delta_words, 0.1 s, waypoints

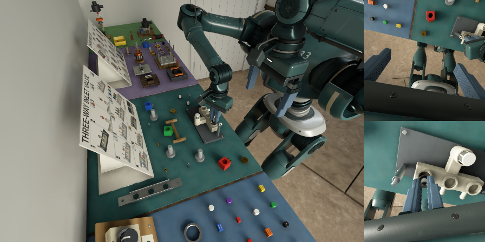R 122 544 548, 0 100 0, -74 0 67, 12. L 204 300 376, 0 100 0, -34 0 94, 110. Base. Camera 617, -2 71 70, 100 3 0

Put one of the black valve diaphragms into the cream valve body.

R down 8 tipaway 0 close 3 B501500500
